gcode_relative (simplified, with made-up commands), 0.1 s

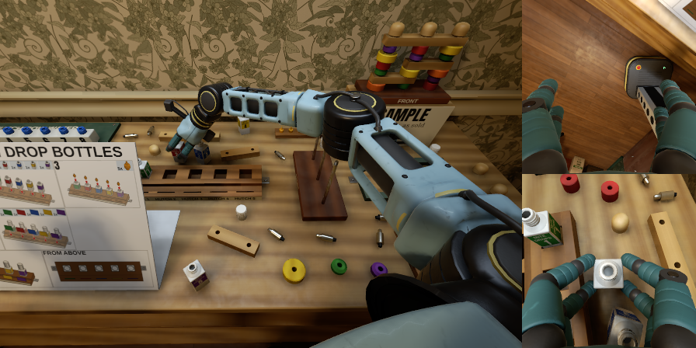R 693 -98 62, 42 48 -77, 75 -66 0, 27, tips 19 -22 130, 19 21 131, -19 21 131, -19 -22 130. L 329 404 241, 0 0 -100, 0 -100 0, 112, tips 19 66 131, 19 -66 131, -19 -66 131, -19 66 131. Base. Head -30 48. Camera 122 -39 518, 58 -34 -74, -51 -86 0

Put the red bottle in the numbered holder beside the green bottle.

T1 G91 G1 X-15.7 Y12.7 Z10.5 A0.0 B0.0 C2.9 S12.4
